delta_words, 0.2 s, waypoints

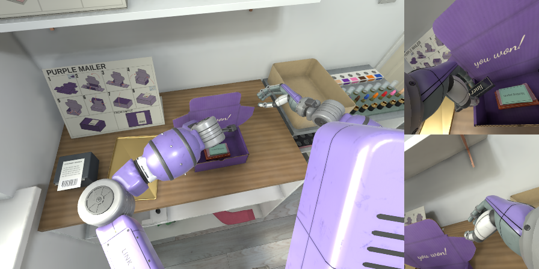R 219 532 530, -84 52 17, 9 -17 98, 26, tips 15 27 125, 21 67 126, 4 68 125, -13 67 121. L -22 626 405, 0 100 -1, 50 0 -87, 25, tips 15 -25 125, 21 -66 125, 4 -65 125, -13 -64 122. Base. Camera 1548, 0 82 57, 100 0 0

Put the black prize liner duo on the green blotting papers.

R close 1t500500500r500500500 L right 43 down 1 away 11 cw 9 close 15t499487497i500505499m500504499r500502500 B500500500
